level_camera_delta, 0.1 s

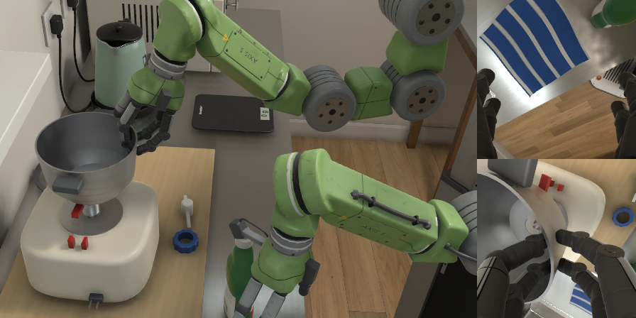R -148 638 853, -36 93 -9, 88 37 28, 0, tips 18 -8 146, 18 6 146, -18 6 146, -18 -7 146. L 88 727 562, -9 100 -2, 56 7 82, 126, tips 18 74 147, 18 -74 147, -18 -74 147, -18 74 147. Base. Camera 925, 3 62 79, 100 -6 0

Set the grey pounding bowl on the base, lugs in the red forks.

R496499495500495502500t501528482i500461470m500463471r500540469 L501500500 B500500500
